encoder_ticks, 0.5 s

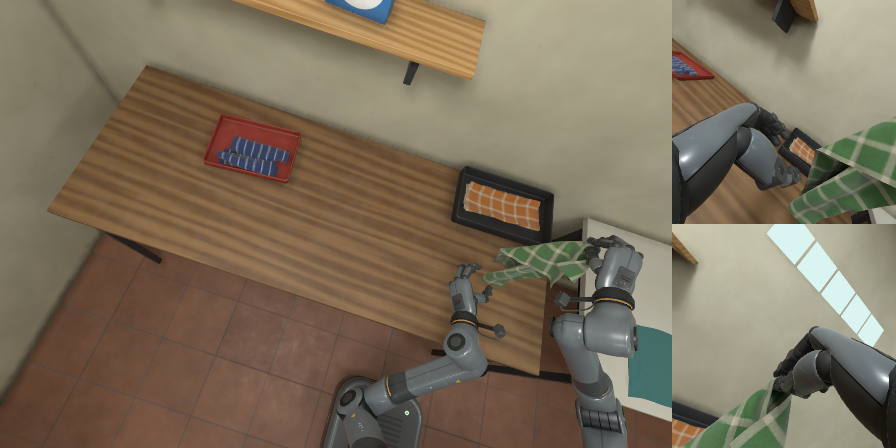R joints 60 24 -30 102 -9 -85 50, 688 -84 487, 71 -10 -70, 69 -11 72, 0, tips 16 36 125, 24 49 124, 6 48 125, -14 42 56. L joints 15 14 -32 124 -20 -69 112, 595 59 277, 66 -63 -41, -69 -72 1, 45, tips 17 -16 124, 26 -78 125, 6 -78 125, -13 -41 67. Torso joints 705. Base. Camera 291 490 1146, 35 0 -94, 30 -95 11
2734,2324,1704,3214,1942,1084,2620,0,16,36,125,24,49,124,6,48,125,-14,42,56,2214,2203,1687,3457,1816,1259,3321,45,17,-16,124,26,-78,125,6,-78,125,-13,-41,67,705,0,0,2048

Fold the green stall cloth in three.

2735,2324,1704,3214,1942,1084,2620,0,18,52,120,23,43,122,6,43,123,-13,42,56,2214,2204,1687,3457,1816,1259,3321,46,17,-15,124,27,-78,125,6,-78,124,-13,-41,67,705,0,0,2048
